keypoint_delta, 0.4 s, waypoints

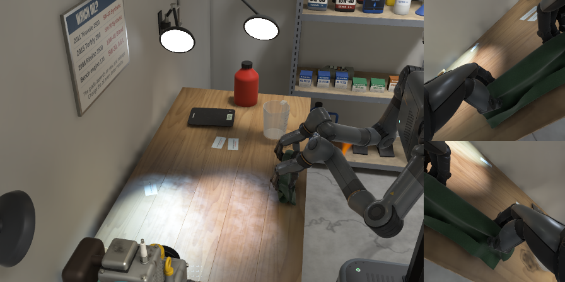R 302 1080 1578, -1 100 0, -98 -1 21, 17, tips 18 33 123, 25 65 124, 6 70 125, -14 66 120. L 267 1081 1405, -2 100 0, 98 2 -20, 24, tips 17 -27 124, 25 -67 125, 6 -66 125, -14 -61 121. Base. Camera 1126, 0 53 85, 100 1 0

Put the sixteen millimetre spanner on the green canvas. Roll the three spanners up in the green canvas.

R497488501486501503514501496t501512496i500494498m500496498r500499500 L496488501485500503514500498t501484496i499510498m500504499r500500500 B500500500
